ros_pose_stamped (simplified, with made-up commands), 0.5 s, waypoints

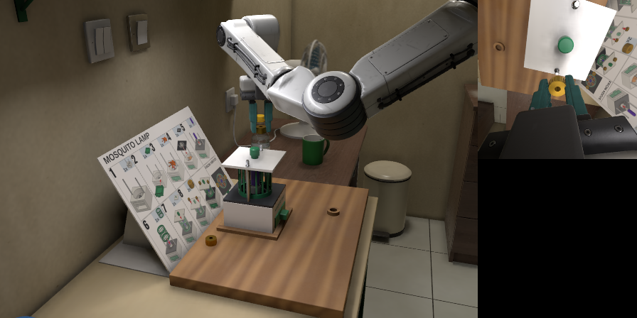R 745 -282 1022, 0 0 -100, 100 3 0, 25. Base. Camera 857 764 1359, -5 -93 -37, -100 6 -3
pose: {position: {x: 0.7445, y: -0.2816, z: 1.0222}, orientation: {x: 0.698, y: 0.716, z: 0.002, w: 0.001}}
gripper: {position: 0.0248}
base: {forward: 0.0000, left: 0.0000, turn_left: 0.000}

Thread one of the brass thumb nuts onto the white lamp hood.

pose: {position: {x: 0.7440, y: -0.2818, z: 0.9875}, orientation: {x: 0.698, y: 0.716, z: -0.002, w: -0.002}}
gripper: {position: 0.0148}
base: {forward: 0.0000, left: -0.0001, turn_left: 0.000}
